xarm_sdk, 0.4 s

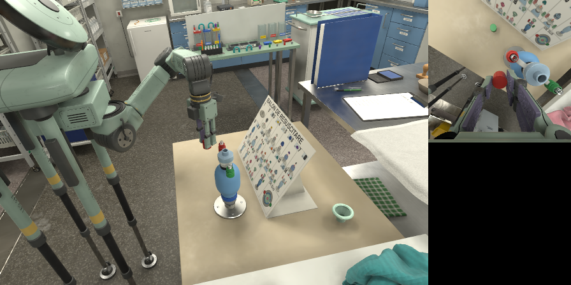R 542 -120 272, -1 0 -100, 57 -82 0, 27. Base. Camera 493 -862 767, 8 82 -57, 98 -16 -10
arm.set_servo_cartesian([541.9, -119.6, 272.2, -180.0, 0.3, 34.8])
arm.set_gripper_position(193)
base.move(0.0, 0.0, 0.0)

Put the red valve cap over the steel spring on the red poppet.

arm.set_servo_cartesian([592.2, -117.0, 286.2, -180.1, -0.3, 62.4])
arm.set_gripper_position(160)
